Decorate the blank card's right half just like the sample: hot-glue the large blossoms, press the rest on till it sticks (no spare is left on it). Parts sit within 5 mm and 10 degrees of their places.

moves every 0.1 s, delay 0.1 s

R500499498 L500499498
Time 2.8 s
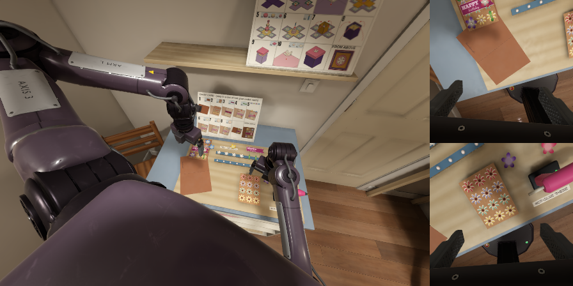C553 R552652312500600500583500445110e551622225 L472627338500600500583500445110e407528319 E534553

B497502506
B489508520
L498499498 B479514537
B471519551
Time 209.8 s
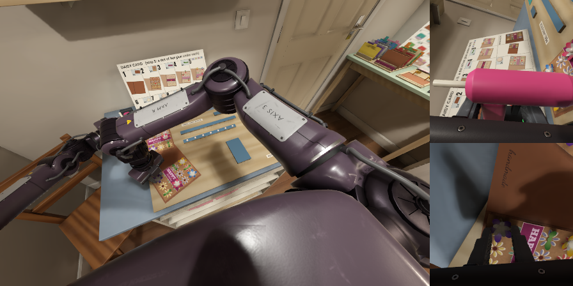C555 R439643305500600500550500587020e507546318 L411614360559511580508598481048e378577230 E477555

hold
hold
R501503499
R501507498
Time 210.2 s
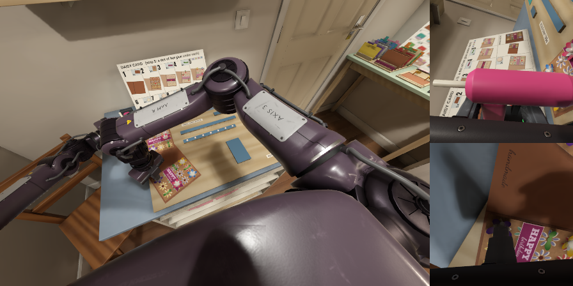C555 R439644305500600500550500587000e507546318 L411614360559511580508598481048e378577230 E477555

R501507498
R501505499
R501505499
R501506499 L501499499
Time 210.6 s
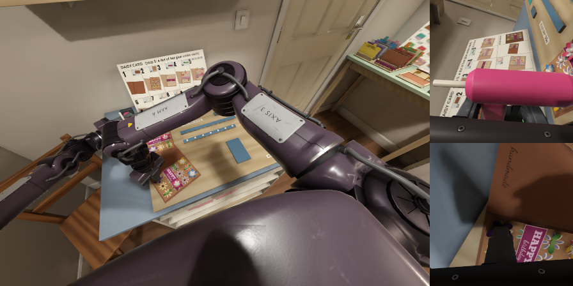C555 R439646305500600500550500586000e506548318 L411614360559511580508598481048e378577231 E477555

hold
hold
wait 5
R501498499
R502491501500500501519
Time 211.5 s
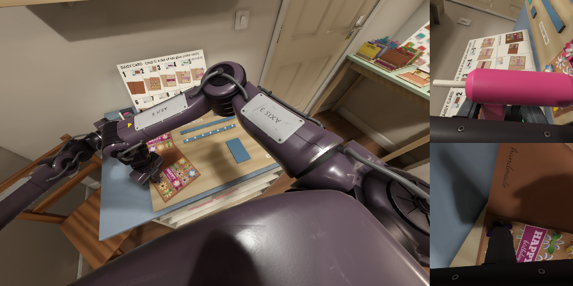C555 R439646305500600500550500586000e506548318 L411614360559511580508598481048e378577231 E477555

R508484512500497501500
R515482524500493500500
R521486534500491500500e520485511
R523492541500490500500e522487511
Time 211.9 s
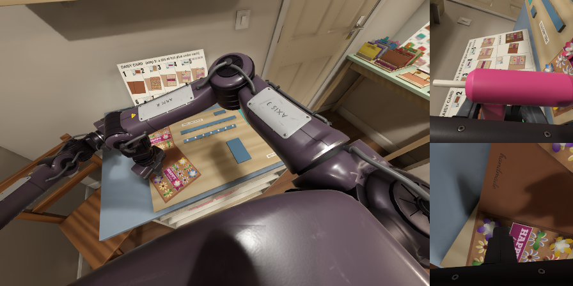C555 R443640312500600500544500590013e513543322 L412614360559511580508598481048e378576230 E477555

R524496544500490500500e521493510
R524498544500491500500e519494508
R523498544500491500500
R524500543500490500500
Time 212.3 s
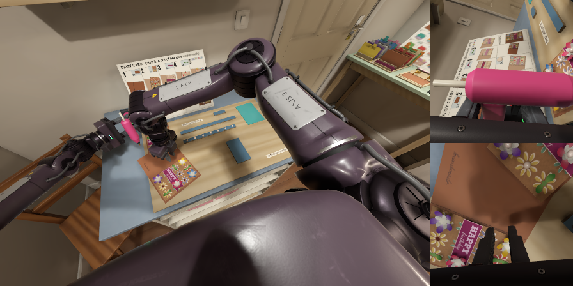C555 R452639329500600500532500595019e521540325 L411614360559511580508598481048e378577230 E477555

R524502542501490500500
R523503540501491500500
R518503532500493500500
R513502522500495500500
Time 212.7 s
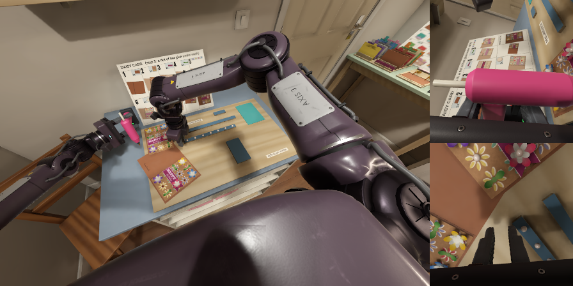C555 R461640348500600500518500598019e527539327 L411614360559511580508598481048e378577230 E477555

R507500510
R503499502
hold
hold
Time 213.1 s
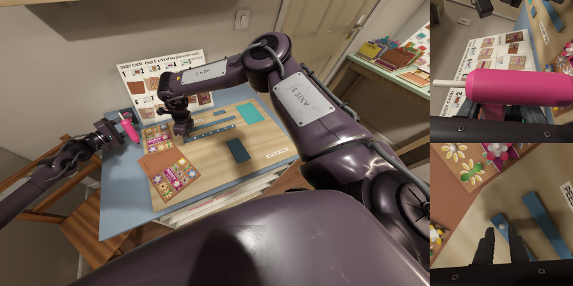C555 R465640354500600500513500599019e528539328 L411614360559511580508598481048e378577230 E477555

R500505500
R500511500
R500512500500499500500
R501510500
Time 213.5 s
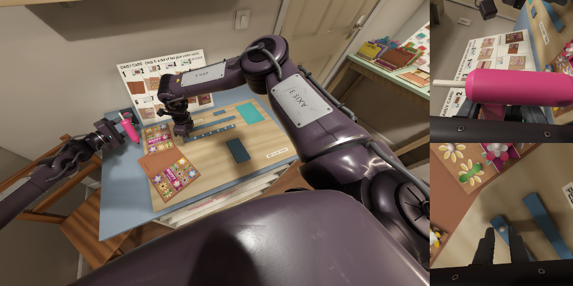C555 R464643354500600500513500599019e527541328 L411614360559511580508598481048e378577230 E477555

R502506499
hold
hold
R501499499500500501489
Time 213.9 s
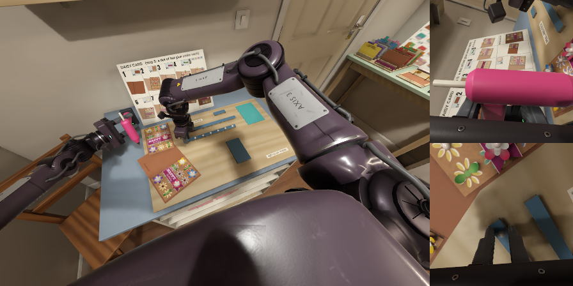C555 R464646354500600500512500599019e527543328 L411614360559511580508598481048e378577230 E477555

hold
hold
hold
hold
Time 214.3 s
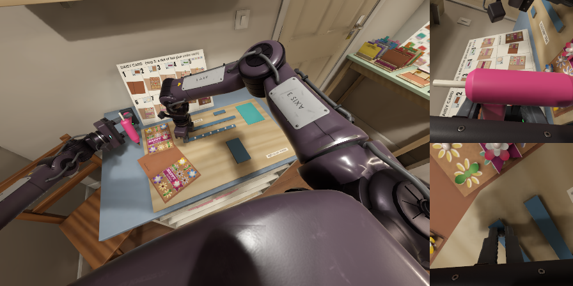C555 R464646354499600500512500599009e527543328 L411614360559511580508598481048e378577230 E477555

hold
R502494499500500500497
R502488496e497491498
R501488484e501490499
R500492470500498500500
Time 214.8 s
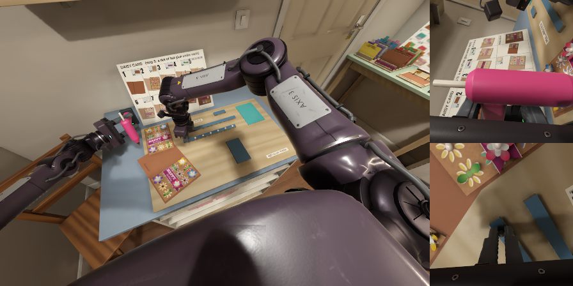C555 R464643353500600500512500599009e528539327 L411614360559511580508598481048e378577230 E477555

R499494462
R498495458500498499500
R498498458500497499500
R498499460500497500500
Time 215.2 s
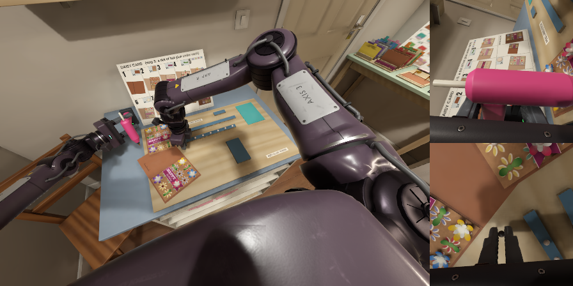C555 R463640336500600500509500600009e529538328 L411614360559511580508598481048e378577230 E477555

R499500469
R500501480500499500500e494499498
R500501490
hold
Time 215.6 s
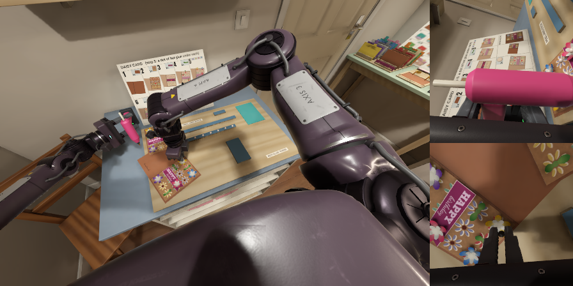C555 R462641325500600501506499600009e528537328 L411614360559511580508598481048e378577230 E477555

R502499499499500500500
R502499499
hold
R501500499
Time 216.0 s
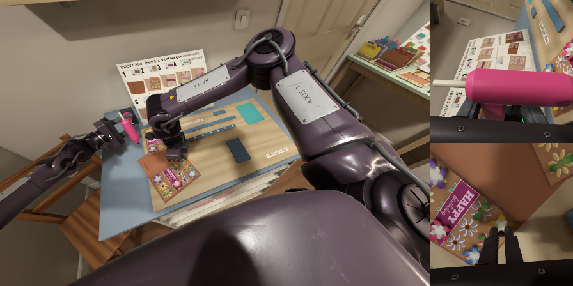C555 R462641325500600500506500600009e528537327 L411614360559511580508598481048e378577230 E477555

R501504499500499500500
R501509499
R501510499500499501500
R501508500501499501505
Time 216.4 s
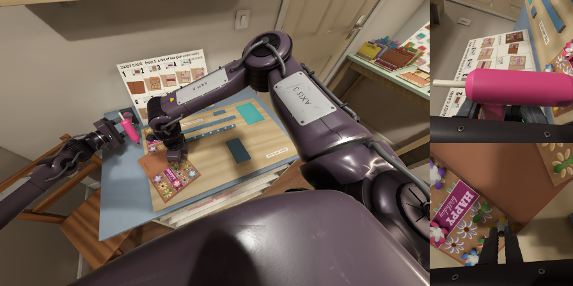C555 R462644324500600500505500600009e528539328 L411614360559511580508598481048e378577230 E477555

hold
R501500499500500500500
hold
hold
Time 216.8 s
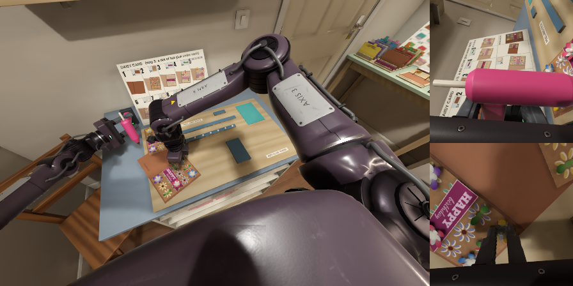C555 R462645325500600500505500600014e527540328 L411614360559511580508598481048e378577230 E477555

hold
R502494499
R502490499500500500486
R501492500
hold
